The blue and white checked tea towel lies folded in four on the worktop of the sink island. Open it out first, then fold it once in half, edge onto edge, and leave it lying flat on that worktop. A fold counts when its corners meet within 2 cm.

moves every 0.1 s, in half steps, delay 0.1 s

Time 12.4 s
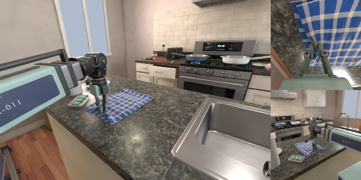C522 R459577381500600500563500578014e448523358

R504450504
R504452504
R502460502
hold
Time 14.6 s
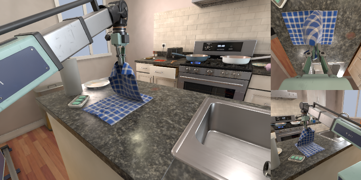C522 R484526412500600500563500578005e471480390

R584464608
R586474611
R588486611
R590496611502500498500
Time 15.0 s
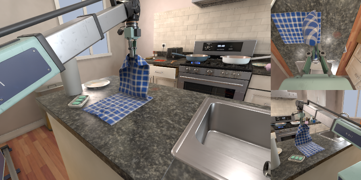C522 R498520431500600500563500578005e485472408

R588508611
R586516611
R586526611
R584536608
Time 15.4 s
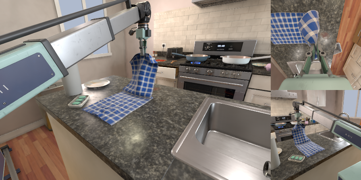C522 R513521449500600500563499578005e499472427

R583548604
R579560600
R577572596
R573582592
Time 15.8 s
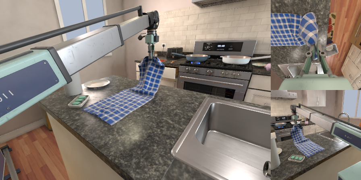C522 R526528465500600500563499578005e513478444

R566592583
R559602577
R551612566
R544618555
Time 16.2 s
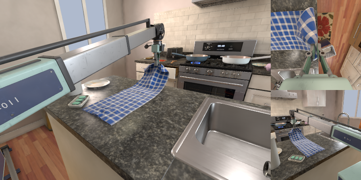C522 R539545481500600500563499578005e524491459

R533616541502498500500
R524608530
R515598519
R509586513500500498540
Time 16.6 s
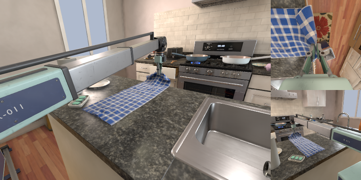C522 R544564488500600501562499578005e530508466

R505558508500500498540
R502530504500500500540
R500508502502500500534
hold
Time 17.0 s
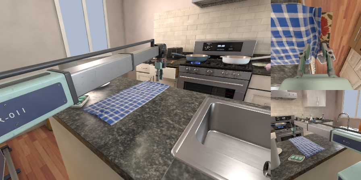C522 R545574489501600501562499578046e531519468

hold
hold
hold
hold
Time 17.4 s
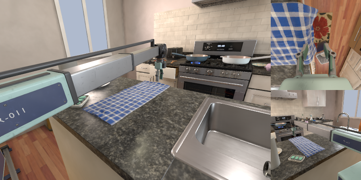C522 R545574489501600502562498578050e531519467

hold
R498464498
R493432489500502500540
R474420466500512500540
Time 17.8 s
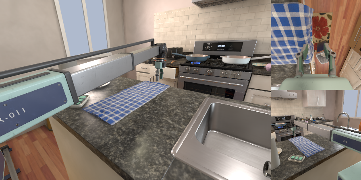C522 R545571489501600502562498578050e531518467

R454438440498526500540
R434462417498536502535
R423476404498540502500
R417486396500542502500
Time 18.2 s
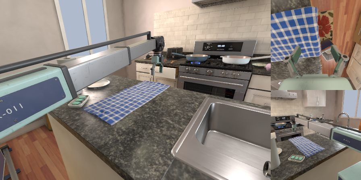C522 R539562481501600501571498570090e525508460

R418488394500544500500
R418488394500544500500
R418488394498544502500
R419492396498542502500
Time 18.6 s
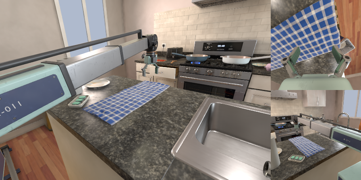C522 R523559461501600501588499547096e511506442

R419496398498544502500
R423502404498544502500
R428508410500544502500
R432514415500544500500
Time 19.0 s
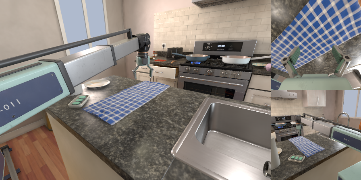C522 R511558446500600500596500526096e498506425

R434518415500546500500
R434518415500546500500
R434520417500546500500
R434520417500546502500
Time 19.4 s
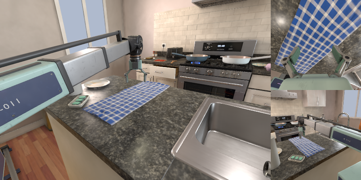C522 R498561430500600501600500497096e487508410

R434520417498546502500
R434520415498544502500
R434522415498544500500
R434522415500544500500
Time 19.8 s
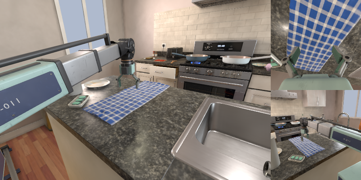C522 R487565416500600500595500470096e476512396

R434522417500546500500
R434520417500546500500
R438518421500544500500
R456514443500530500500
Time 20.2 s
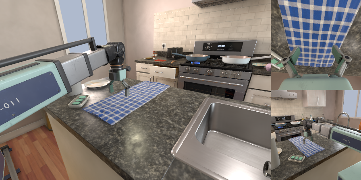C522 R475568402500600500584500446096e465515382

hold
hold
hold
hold
R500522500
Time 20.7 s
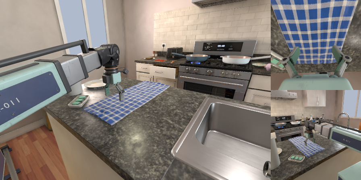C522 R471570396500600500578500438096e460517374

R498544502
R498556502
R498556500
R500544500
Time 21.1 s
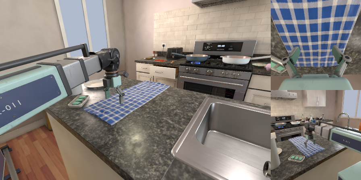C522 R471574397500600500578500438096e459521374

R498534496
R487520485
R474510468
R463502455
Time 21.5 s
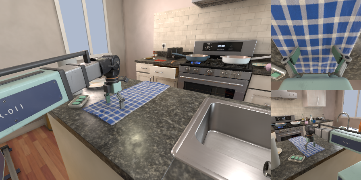C522 R470582396500600500578500438096e459527374

R460502449
R460502447
R460502447
R460502447
